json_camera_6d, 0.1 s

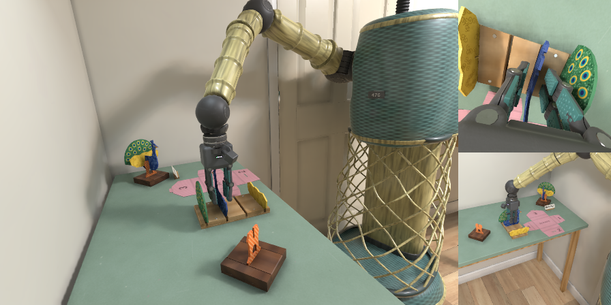R -26 117 691, 7 95 29, -95 15 -28, 30. Camera 373, -8 -95 -29
{"arm": {"position": [-0.026, 0.117, 0.691], "rotation": [0.309, 0.253, -0.917, -0.948, 0.154, -0.277], "gripper": 0.030}}

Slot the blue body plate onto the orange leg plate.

{"arm": {"position": [-0.026, 0.117, 0.691], "rotation": [0.309, 0.254, -0.917, -0.948, 0.154, -0.277], "gripper": 0.000}}
